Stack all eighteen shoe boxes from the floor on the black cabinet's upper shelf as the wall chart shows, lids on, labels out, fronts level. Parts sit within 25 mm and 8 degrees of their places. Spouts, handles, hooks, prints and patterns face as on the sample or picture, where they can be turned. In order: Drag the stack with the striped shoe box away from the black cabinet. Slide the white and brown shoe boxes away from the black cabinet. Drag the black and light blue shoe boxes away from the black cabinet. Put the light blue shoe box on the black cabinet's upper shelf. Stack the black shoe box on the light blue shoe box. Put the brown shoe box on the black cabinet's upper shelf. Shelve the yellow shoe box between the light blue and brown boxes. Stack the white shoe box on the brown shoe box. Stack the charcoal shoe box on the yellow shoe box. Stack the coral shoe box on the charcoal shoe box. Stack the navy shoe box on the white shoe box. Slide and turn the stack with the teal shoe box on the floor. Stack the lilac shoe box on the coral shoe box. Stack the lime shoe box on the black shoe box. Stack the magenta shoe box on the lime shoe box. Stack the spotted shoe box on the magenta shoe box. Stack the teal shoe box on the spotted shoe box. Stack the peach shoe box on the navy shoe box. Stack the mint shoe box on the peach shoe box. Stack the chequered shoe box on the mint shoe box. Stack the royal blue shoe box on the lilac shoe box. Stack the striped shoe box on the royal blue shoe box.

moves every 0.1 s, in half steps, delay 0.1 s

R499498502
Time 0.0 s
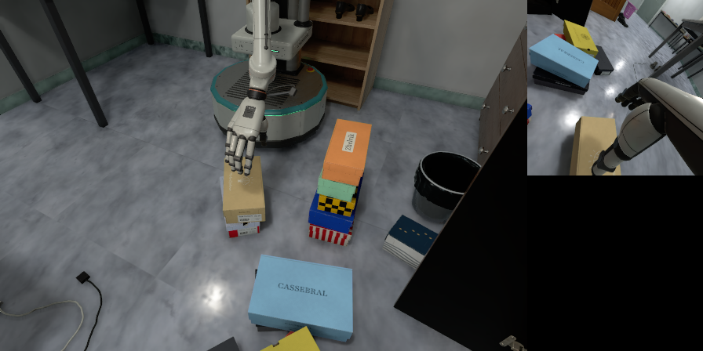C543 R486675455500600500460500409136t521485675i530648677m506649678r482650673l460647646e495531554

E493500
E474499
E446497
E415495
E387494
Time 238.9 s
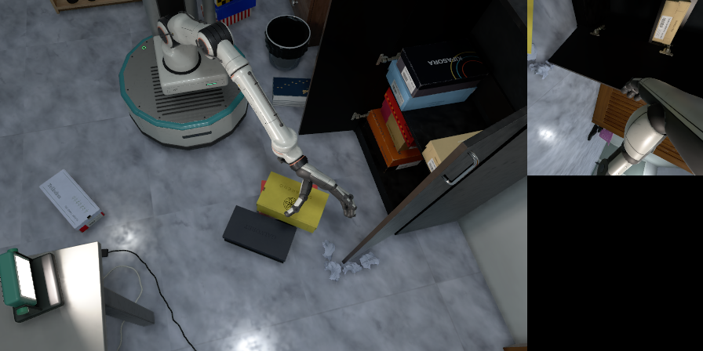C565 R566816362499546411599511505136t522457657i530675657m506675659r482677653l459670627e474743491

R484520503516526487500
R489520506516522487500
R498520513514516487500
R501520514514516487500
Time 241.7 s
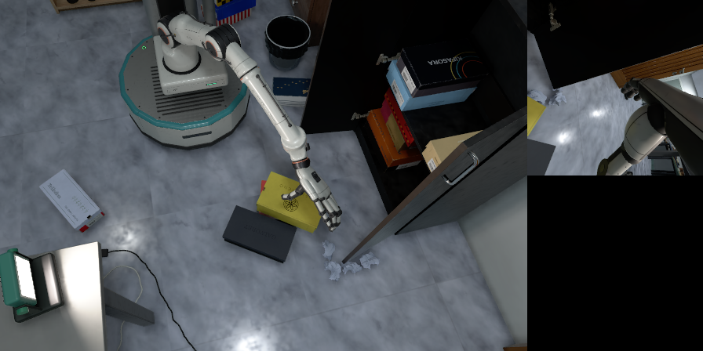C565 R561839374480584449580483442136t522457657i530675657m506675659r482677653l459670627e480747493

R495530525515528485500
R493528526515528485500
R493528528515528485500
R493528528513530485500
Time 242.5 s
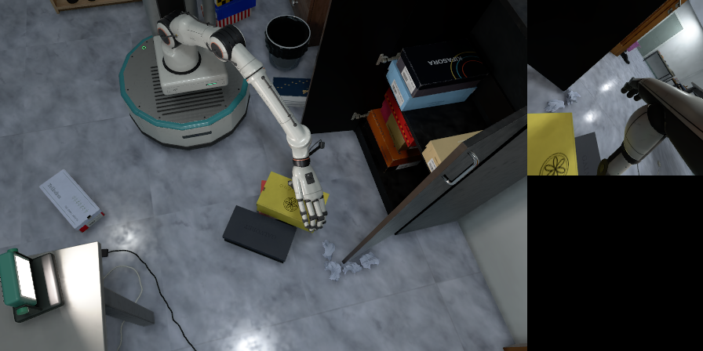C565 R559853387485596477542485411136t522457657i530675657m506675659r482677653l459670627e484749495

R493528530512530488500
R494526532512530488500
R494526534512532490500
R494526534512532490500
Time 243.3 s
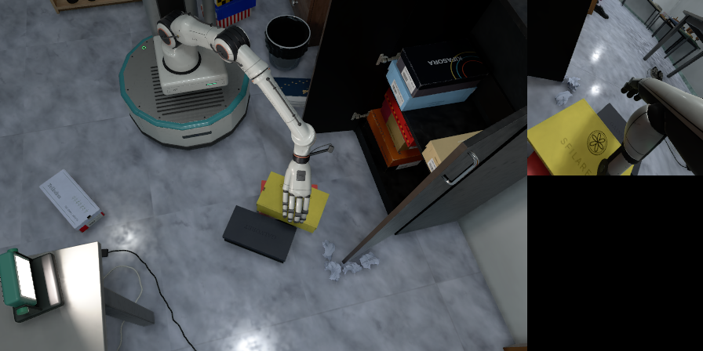C565 R557866402499600499492499400136t522457657i530675657m506675659r482677653l459670627e488752497

R493528530509528492500
R493536528507524495500
R496544519506516497500
R498550513504510499500
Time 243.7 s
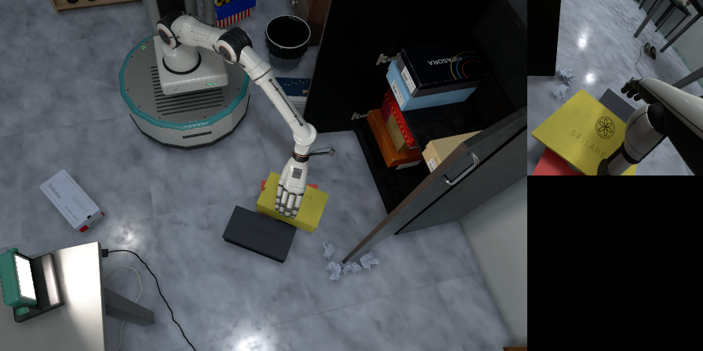C565 R556873409505600505471506405136t522457657i530675657m506675659r482677653l459670627e490755497

R499552506
R498550502
R498540500
R500526500
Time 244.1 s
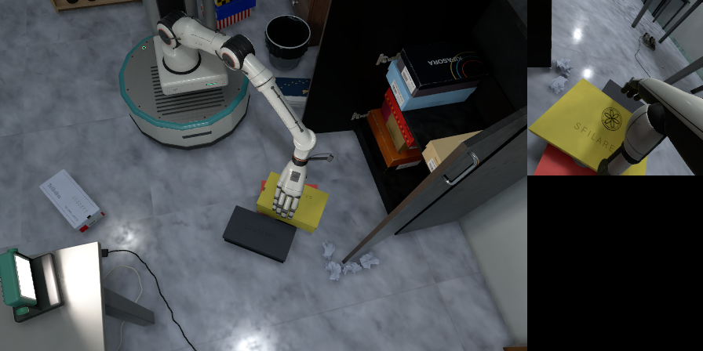C565 R556885411505600507466508406136t522457657i530675657m506675659r482677653l459670627e492762496

R500510500
hold
hold
R500498500
R500502500500500498500
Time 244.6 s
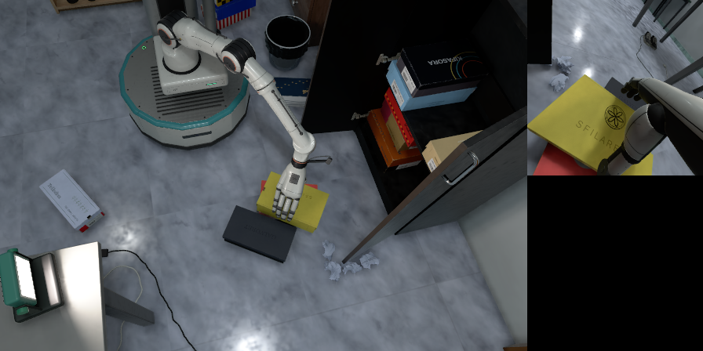C565 R556889411505600506467508406136t522457657i530675657m506675659r482677653l459670627e493765495

R500508498
R500510498
R500508500
R502506500
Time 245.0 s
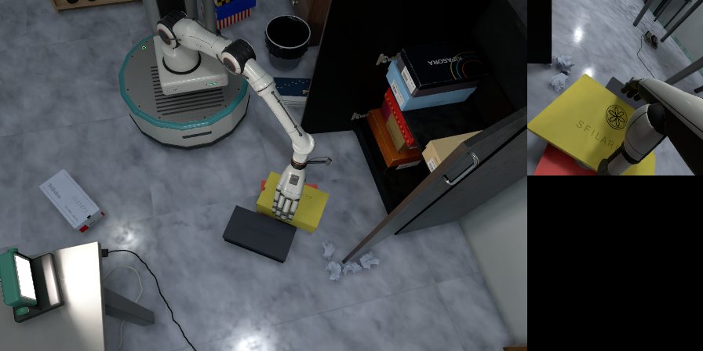C565 R556891411506600506467508406136t522457657i530675657m506675659r482677653l459670627e493766495

R500508500
R498510500
R498510500
R500508500
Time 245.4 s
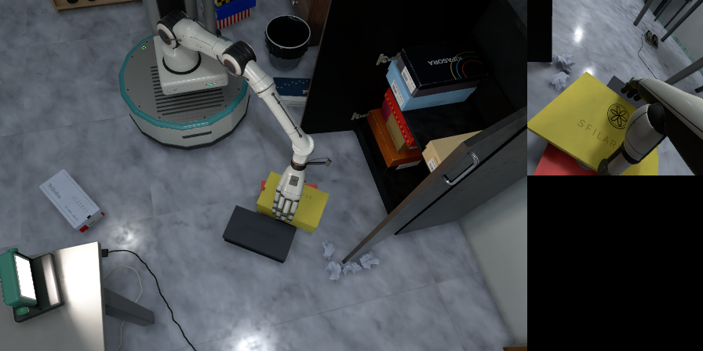C565 R556893411506600506467508406136t522457657i530675657m506675659r482677653l459670627e493768495

R500508500
R500508500
R500510500
R500508500
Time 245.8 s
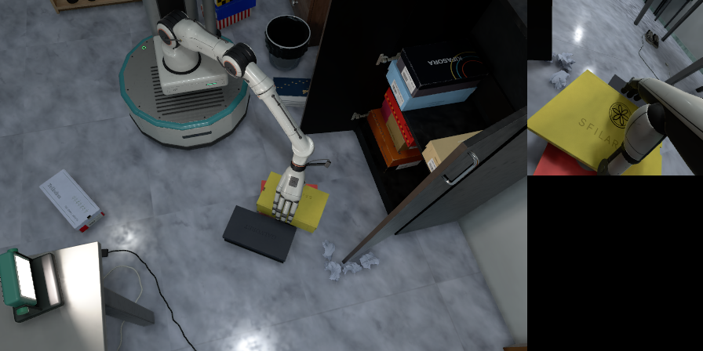C565 R556896411506600506467508406136t522457657i530675657m506675659r482677653l459670627e494770494

R498508502
R500508500
R500510500
R500508500
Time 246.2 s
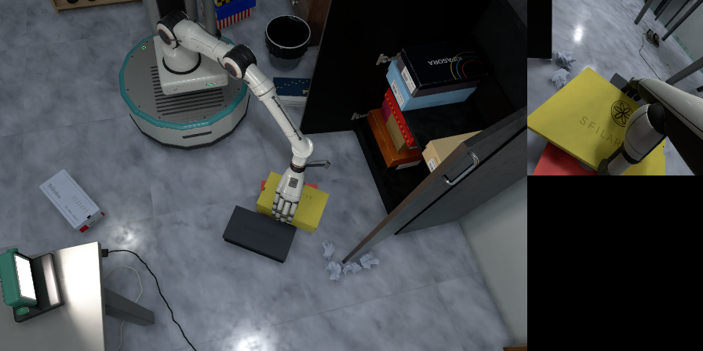C565 R556898411506600506467508406136t522457657i530675657m506675659r482677653l459670627e494772494

R498508500
R498506500
hold
hold
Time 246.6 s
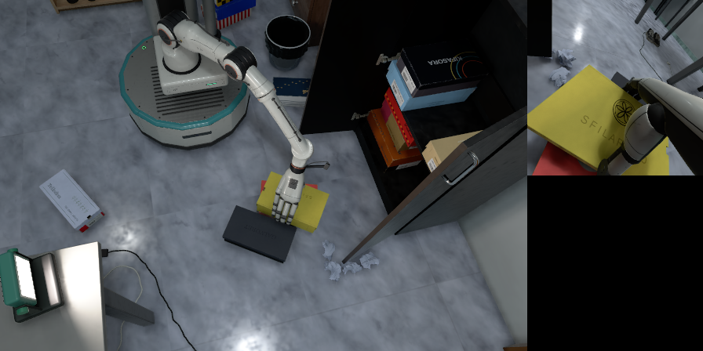C565 R556900411506600506467508406136t522457656i530675657m506675659r482677653l459670627e494773494

Ri500496504m500496504r500496504l501495505
Rm500495505r500495505l501494506
Ri500495505m500495505r500494505l501494506
Ri500495505m500494505r500494505l500494505
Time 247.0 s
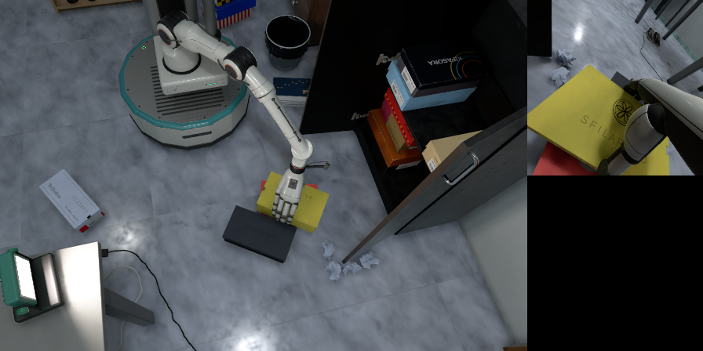C565 R556900411506600507467508406136t522457656i530671661m506671663r482673657l460665632e494773494

Ri500494504m500494504r500494504l500494505
Ri500498501m500494504r500495504l500495504
Rm500495504r500495504l500496503
Rm500495504r500495504l500501499
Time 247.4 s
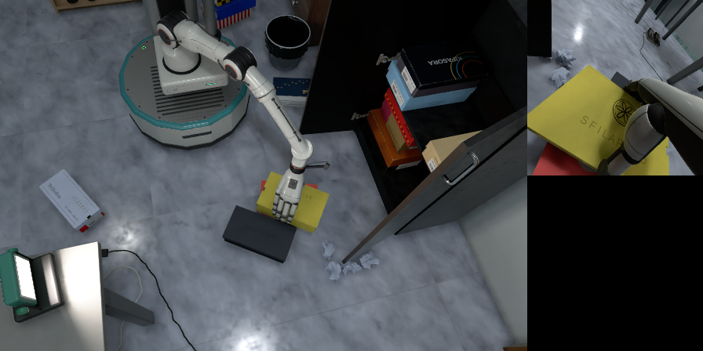C565 R556900411506600506467508406136t522457656i530668664m506664668r483665663l460659638e494773494

Rm500495503r500495504
Rt499505504i500496502m500499500r500497502l500501500
Rl500501499
Rm500498500r500498501
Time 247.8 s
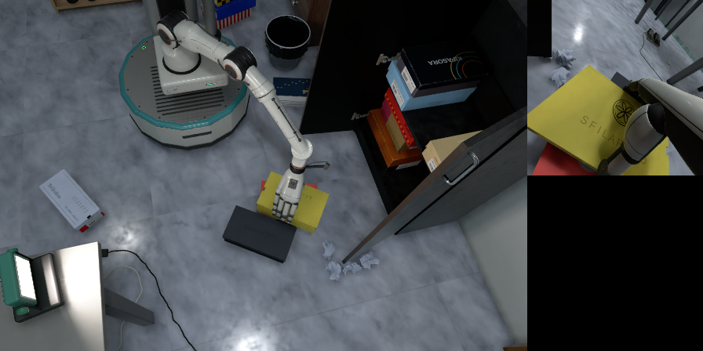C565 R556900411506600506467508406136t522458657i530667664m506663670r483661667l460660637e494773494

Rl500499501
R500500502r500498501l499498502
hold
R500498500t500503502l499500500
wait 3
R500498500500500500500
Rt499502501l501500500
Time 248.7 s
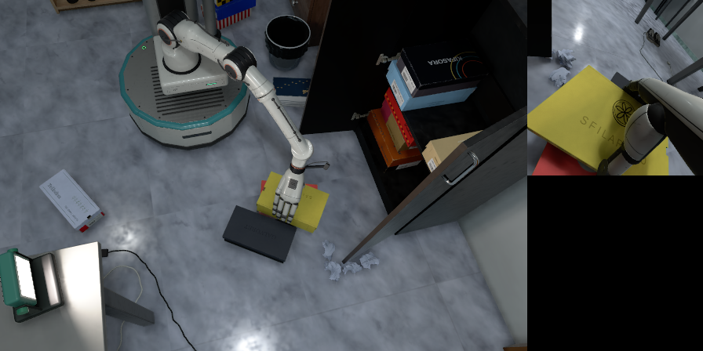C565 R556900410506600507467508406136t522459658i530666665m506662670r482660667l459659638e494773494

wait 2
Rt500501501
Ri500499500m500499500r500499500
Rt500500499i500501500m500501500r500501500
Ri500502499m500502499r500502499l500501499
Rt500499498i500502498m500502498r500502498l500503498
Rt500498497i500502497m500503497r500503498
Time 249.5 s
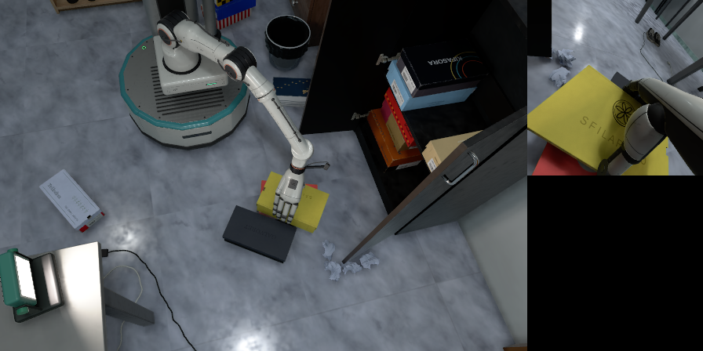C565 R556900410506600507467509406136t522458657i530668664m506664670r482662666l460659638e494773494

Rt500498498i500502498m500502498l499503497
Rt500498498
Rl500501499
R500494500l501499501
R500492502t501500500i500503497m500503497r500503497l500502499
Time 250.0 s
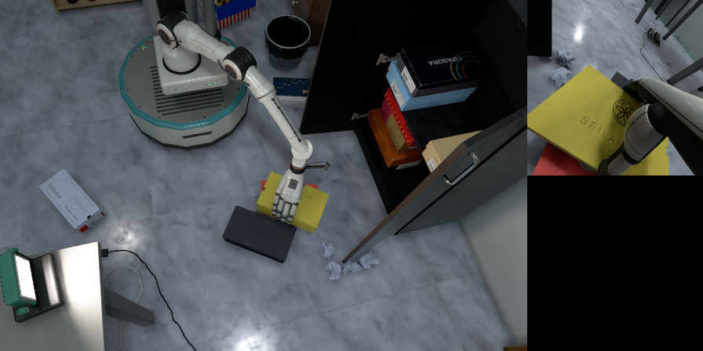C565 R556900411506600507467508406136t521455654i530670662m506666667r482664665l460662634e494773494

Rt500502501i500503498m500508493r500508493l499508492
Rt500502503r500510491
Rt500502505l499505495
Rr500503497
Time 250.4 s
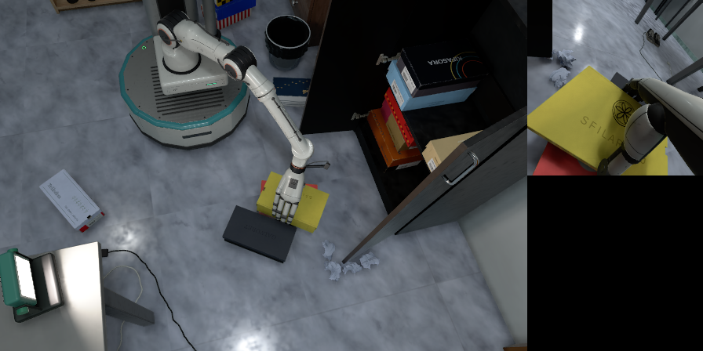C565 R556899411506600507467508406136t521457656i530673660m506673661r482671658l459669628e494773494

Ri500498502m500498502r500497502l500501499
Rt500505503i500494504m500495504r500494505l501497503
Ri500494505m500495505
Ri500495504m500495504r500495504
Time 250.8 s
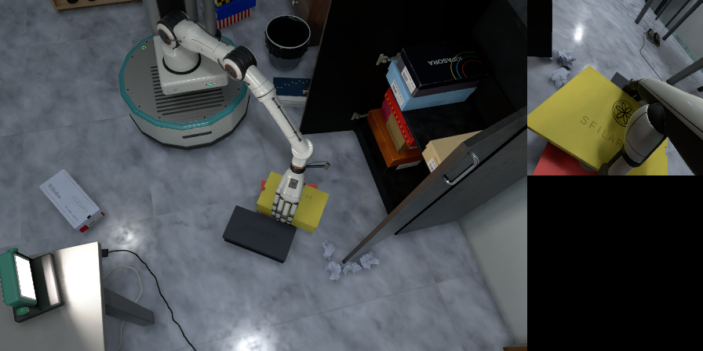C565 R556899411506600507467508406136t522459660i530670662m506671662r482671658l459670627e494773494

Ri500496504m500495504r500495504l500498503
Rt500496498i500500499m500495504r500495504l500497503
Rm500495504r500495504l500496504
Rm500495504r500495504l500494506
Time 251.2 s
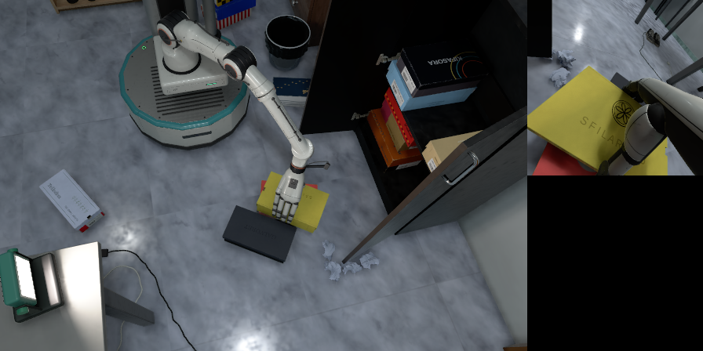C565 R556899411506600507467508406136t522461662i530667665m506665668r482665663l460666632e494773494

Rm500498501r500495504l500493505
Rt500506504i500497502m500498500r500499500l500495504
Rt500514507i500493503m500495500
Rt500521510i499489505m500493501r500500499
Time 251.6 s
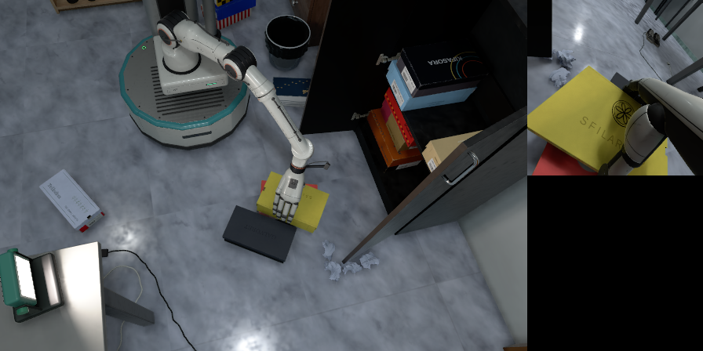C565 R556899411506600507467508406136t522462663i530666665m506662670r482661667l460657639e494773494

Rm500493501r500496501
Rt500517506i500489505m500489503r500495502l500498501
Rt500518506i500486507m500487505
Rt500519506m500487505l500498501
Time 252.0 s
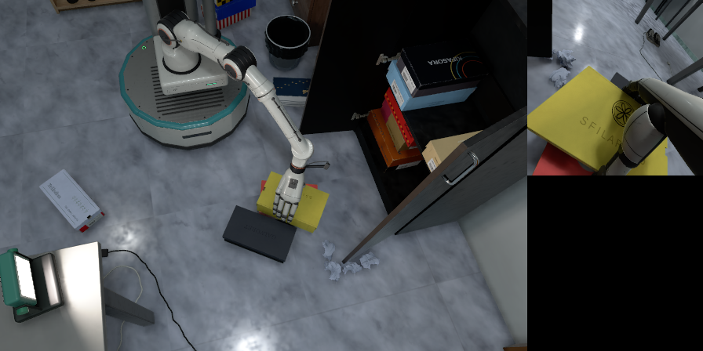C565 R556899411506600507467508406136t522469666i530663666m506661671r482659667l460656639e494773494

Rr500496501l500499501
hold
hold
R500494502t499517505i500485506l500498501
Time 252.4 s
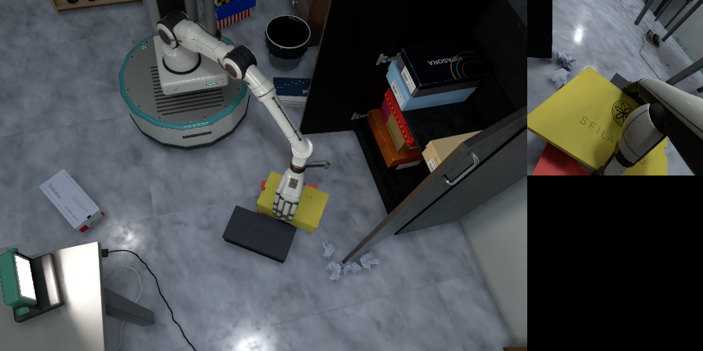C565 R556899411506600506467507406136t522470667i530664667m505661672r482659667l460656640e494772494

R500488502502502500500
R500480500t498516505l500498502
R500472498
R500474498
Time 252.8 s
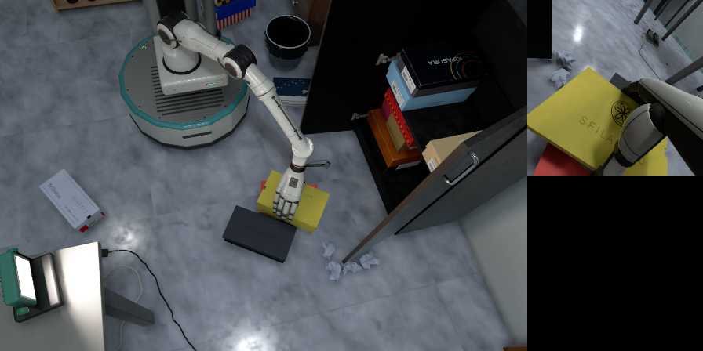C565 R556897411506600506466508406136t523470667i530663667m505661673r482659667l460655640e494771494

R500478498t496516505m501487502
Rt495516505r501496502l500497502
hold
hold
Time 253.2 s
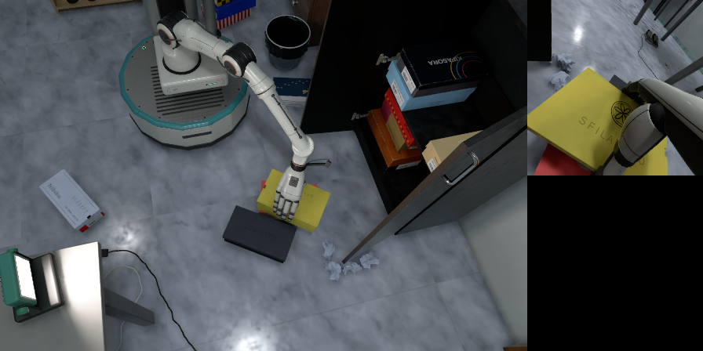C565 R556894411506600506466508406136t523469667i530663667m505661673r482659667l460654641e493769495

Rm501488502r501494502l500499501
hold
Rt495516504i499487505r501493502l500498501
R500494502
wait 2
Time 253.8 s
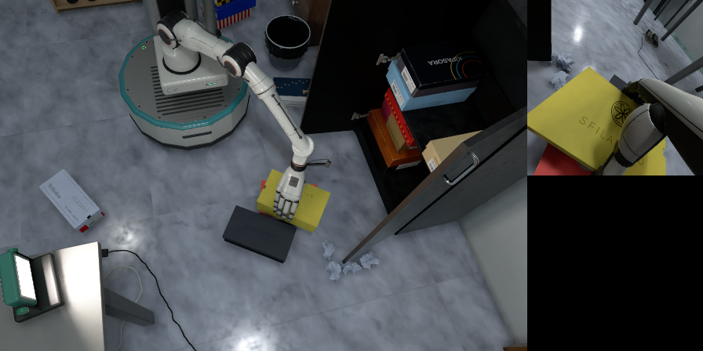C565 R556894411506600507466508406136t523470667i530663667m506661673r482658668l460652642e493769495

R500494500
Rt494515504i501487505m501487502r500493503l500503498
hold
R496494503r500492503l499503498
R491492506500496500500t495514504r500490503
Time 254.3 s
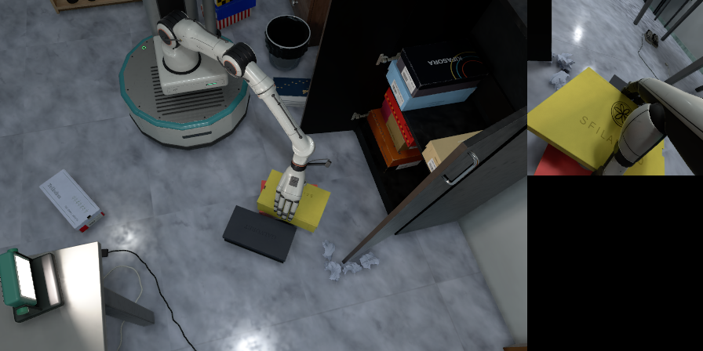C565 R556894411506600507466508406136t522470667i530663668m506661673r483659668l461651643e494769495

R481492510500494500500
R472492513500492500500
R463494517500490500500
R461494520500488500500
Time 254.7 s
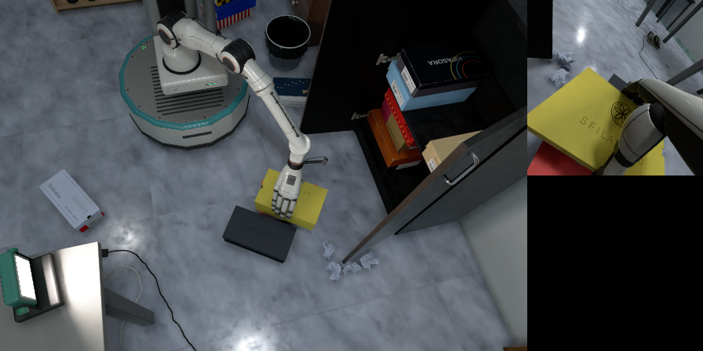C565 R553894413506600507470508405136t521470667i530662668m506661673r483659668l461651643e492764495

R459496520500488500500
R459496520500488500500
R461494520500488500500
R461494522500488500500
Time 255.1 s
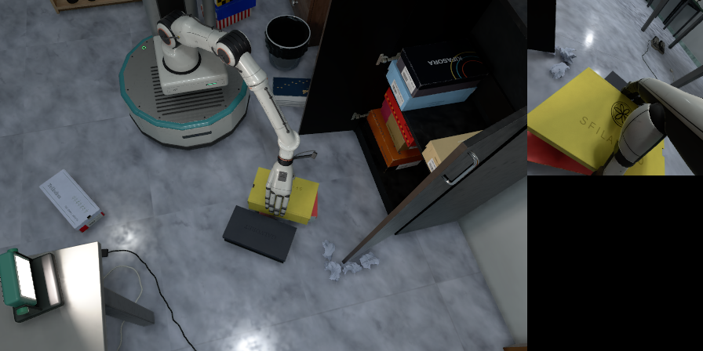C565 R544894417505600507479508402136t521470667i530662668m506661673r483659668l460651643e488755495

R461496522502490502500
R461496520502490502500t496514504r500489503l499503498
R468494516500492500500
R476494515500494500500t496513504l500500499
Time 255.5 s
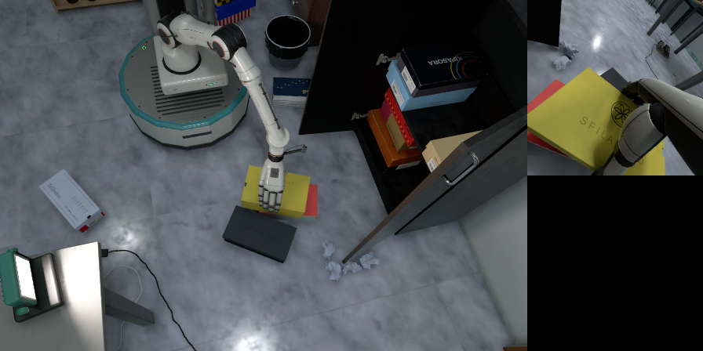C565 R536894422505600508488508401136t521470667i530662668m506661673r483658668l460652643e484748496

R485494509502496500500
hold
R498496500
hold
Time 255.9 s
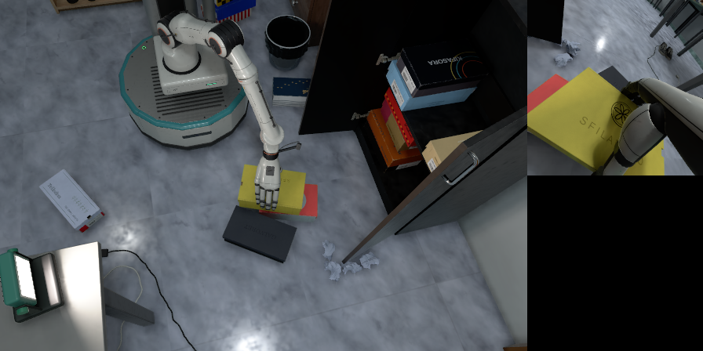C565 R532894424505600508492509401136t521469667i530662668m506660673r483658668l461650644e482745496

hold
R500496500498500500500
R500502500
R498506500
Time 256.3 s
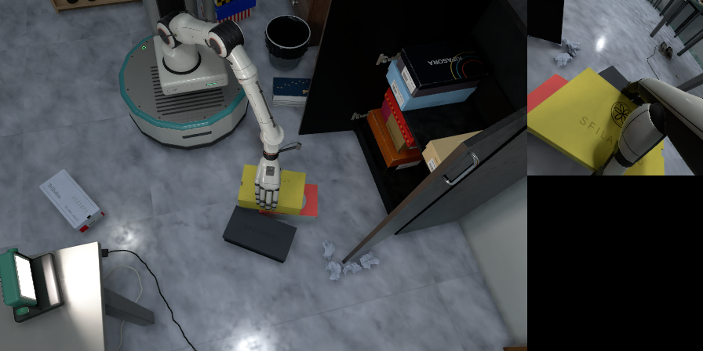C565 R532894424504600508491508401136t522469667i530662668m506660673r483658668l461649644e483746496

R498508500
R500506500
R500506500r500490503l498503498
R500506500
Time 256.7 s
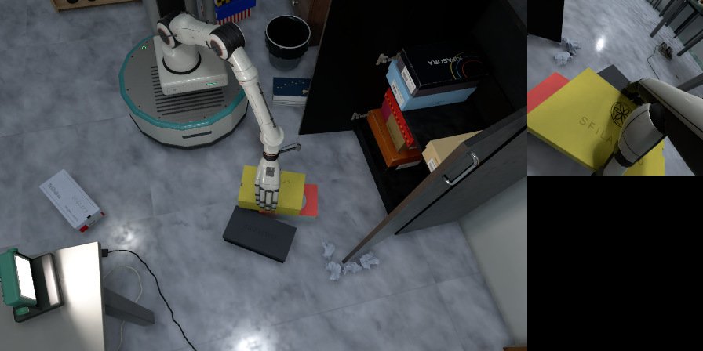C565 R532897424504600508491508401136t522469667i530662668m506660673r483658668l461650644e483747496

R500494500500500500500
hold
hold
Rt496513503i501489504r500489504l498501499
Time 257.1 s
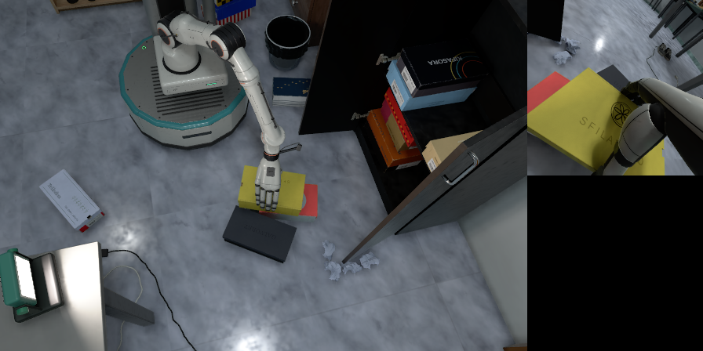C565 R532897423503600507491507401136t522469667i530662668m506660673r482658668l461650644e484748496

R498494500502500498500
hold
R500496500
R500500500t499506503i500495502m500494501r500494502l499502499
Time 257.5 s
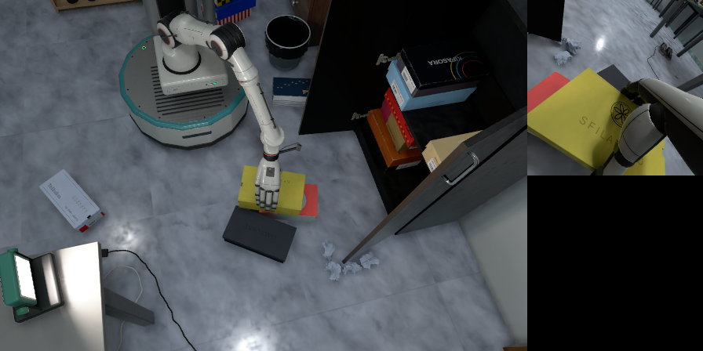C565 R532897423503600508492508401136t522470667i530662668m506660673r482658669l461649644e483747496

Rt499500500i499500500m500500499r500500499l500501500
Rt496500499i500501499m500501499r500501499
Rt499499499i500501499m500502499r500502499l500501499
Rt501498498i500501498m500502499r500502499l500502499
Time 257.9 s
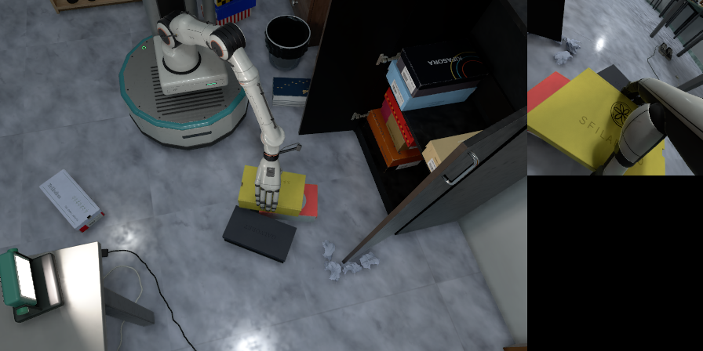C565 R533897423503600508492508401136t523468667i530664667m506662672r482659668l461651643e484748496

R498498500500500498500t498498498i500503498m500503498r500503498l500503498
Rt499492495i500510491m500510490r500507493l500511491
Rt497489490i500513489m500513487r500513489l500514489
Rt500494494i500508493m500510490r500509491l498516486
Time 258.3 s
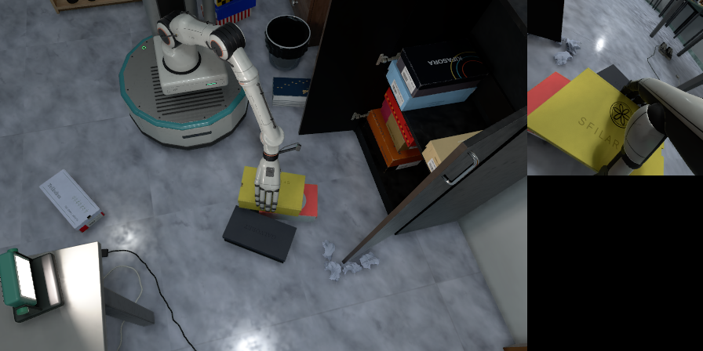C565 R532897423504600507491508401136t522463663i530668663m506666668r482663665l461656639e483748495

Rt500500498i500502499m500504496r500509493
R500494500t500501500
R500490500
R500480500
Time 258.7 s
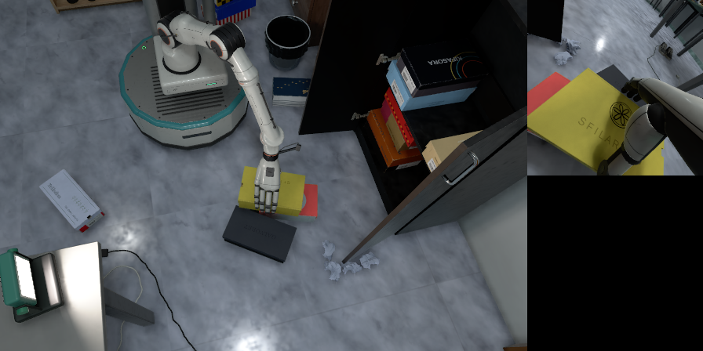C565 R532897423504600507491508401136t522457657i530676657m506676658r482676654l458672625e483747495

R498468500
R498456500
R498450500
R500452500
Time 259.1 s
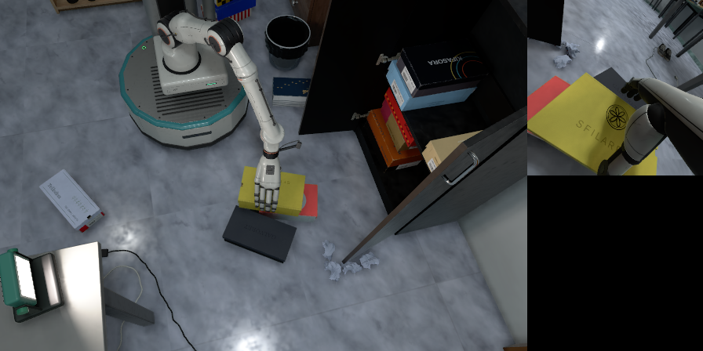C565 R532891423505600507492508401136t521457656i530675657m506676658r482677654l458672625e482743497

R500458502
R500470502
hold
hold
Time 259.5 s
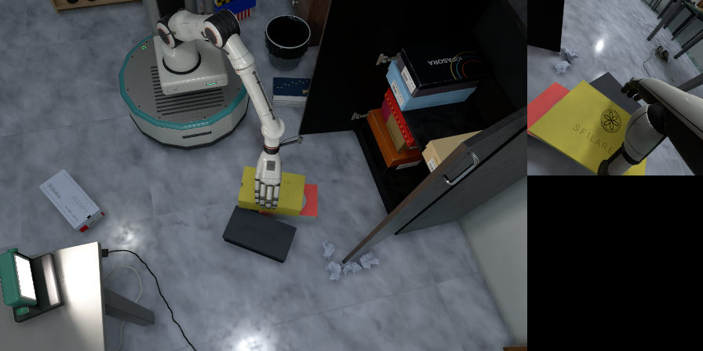C565 R532882424505600507491508401136t521457656i530675657m506676658r482677654l458672625e479738500

hold
hold
R481492497504506499500t500501503i500496503m500496503r500495504l500498502
R460488495506512501500t500510508i500491508m500491508r500490508l502493507
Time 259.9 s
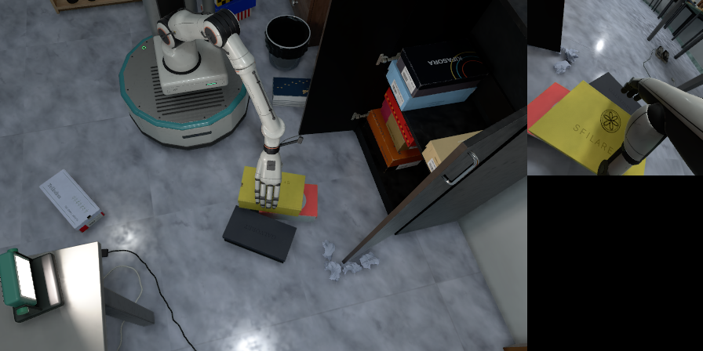C565 R532882424504600508491508401136t521457656i530675657m506676658r482676654l458672625e479738500

R436482496510518500500t500513509i500488510m500488510r500487510l502491509
R420478499515522501500i500488510m500488510r500488509l501491508
R409474503518526501500i500488509m500488509r500488508l500490509
R407476512520530498500t500502501i500487508m500488508r500489507l500489508
